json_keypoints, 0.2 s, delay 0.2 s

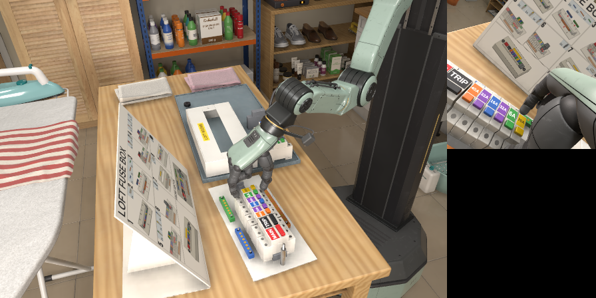R 729 65 77, -1 -1 -100, 95 -31 -1, 36, tips 20 18 149, 20 94 150, 8 53 83, -13 48 76. Base. Camera 1196 627 735, -46 -66 -59, -80 60 -5
{"arm": {"points": [730.6, 65.9, 197.4, 702.8, 73.9, 77.6, 756.2, 56.2, 77.2], "thumb": [19.7, 18.3, 148.9], "index": [20.0, 94.2, 150.1], "middle": [8.4, 53.2, 83.2], "ring": [-13.4, 48.2, 76.0]}, "base": [0.0, 0.0, 0.000]}

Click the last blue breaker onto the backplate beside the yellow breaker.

{"arm": {"points": [695.9, 36.4, 233.1, 669.1, 44.4, 113.3, 721.2, 26.6, 113.0], "thumb": [19.8, 18.2, 148.9], "index": [20.0, 94.0, 150.2], "middle": [8.2, 52.8, 89.7], "ring": [-13.4, 48.0, 79.8]}, "base": [0.1, 0.0, 0.000]}
